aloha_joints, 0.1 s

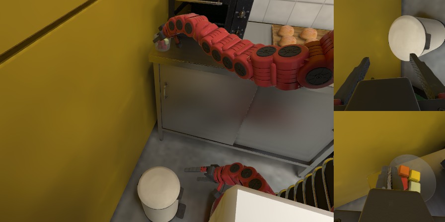R joints 0 23 21 6 19 -16 -14, 778 -572 975, 64 -42 -64, -47 -88 10, 6. L joints -86 -6 11 23 -27 -24 12, 422 -48 636, 72 -10 -68, -69 -6 -72, 80. Torso joints 702. Camera 406 361 1509, 22 -64 -74, -95 -31 -1
[-1.492, -0.098, 0.200, 0.401, -0.463, -0.414, 0.217, 1.00, 0.000, 0.400, 0.365, 0.110, 0.326, -0.281, -0.236, 0.08, 0.702]

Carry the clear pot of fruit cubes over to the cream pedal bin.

[-1.493, -0.098, 0.200, 0.401, -0.463, -0.414, 0.218, 1.00, 0.010, 0.398, 0.372, 0.136, 0.346, -0.314, -0.253, 0.00, 0.703]
